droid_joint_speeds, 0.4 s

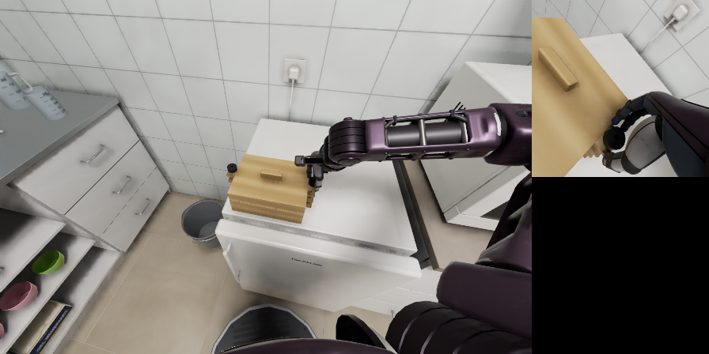R joints 116 60 -123 132 63 -71 88, 426 -199 110, -14 3 -99, 97 -19 -15, 36, tips 10 14 104, 22 62 106, 5 63 105, -9 36 48, -18 34 45. Torso joints 645. Base. Camera 127 -16 512, 63 -11 -77, -17 -99 0

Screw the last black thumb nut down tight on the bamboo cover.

[0.00, 0.00, 0.00, 0.00, 0.00, 0.00, 0.00, 0.53, 0.002, 0.004, 0.000, -0.004, -0.004, 0.000, 0.000, -0.003, 0.000, 0.000, -0.002, 0.008, 0.002, -0.004, 0.003, 0.000, 0.000, 0.000, 0.000]
